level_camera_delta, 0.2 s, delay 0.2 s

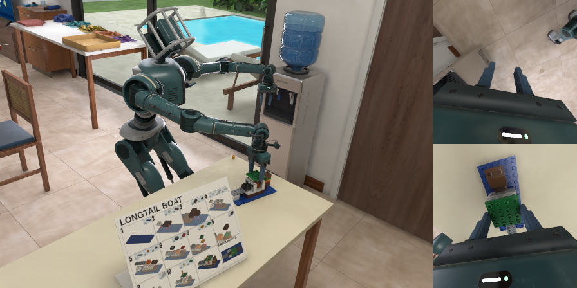R 227 867 1406, 0 100 0, 55 0 -84, 63. L 349 812 2148, -1 100 1, -99 0 -12, 41. Base. Camera 967, 3 46 89, 100 -6 0

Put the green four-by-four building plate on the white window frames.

R500514500500500500481 L500500500 B500500500
